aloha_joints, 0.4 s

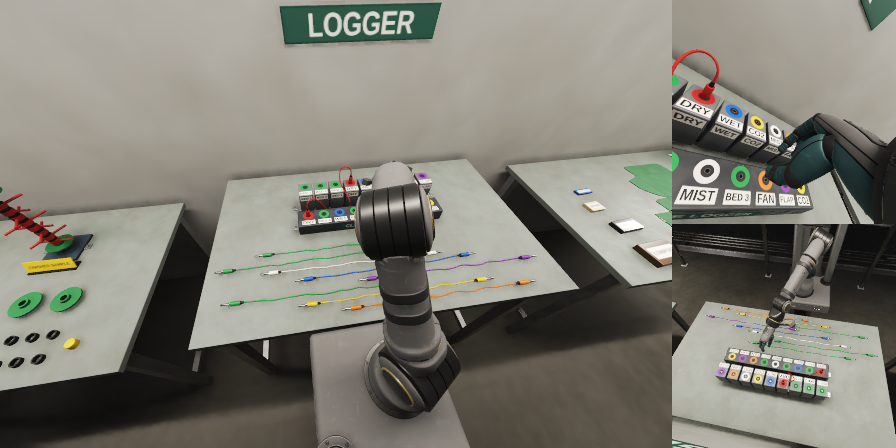R joints -30 26 -49 107 33 8 -8, 575 -125 1024, 21 -6 -98, 85 -47 21, 13, tips 12 21 104, 13 58 105, 6 36 62. Torso joints 579. Base. Camera 15 147 1546, 63 -10 -77, -16 -99 0
[-0.526, 0.448, -0.849, 1.869, 0.577, 0.147, -0.141, 0.17, 0.012, 0.021, 0.104, 0.013, 0.058, 0.105, 0.006, 0.036, 0.062, 0.579, 0.000, 0.000, 0.000]

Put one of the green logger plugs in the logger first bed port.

[-0.589, 0.463, -0.930, 1.993, 0.396, 0.052, -0.293, 0.17, 0.013, 0.021, 0.104, 0.012, 0.058, 0.105, 0.005, 0.037, 0.062, 0.579, 0.000, 0.000, 0.000]
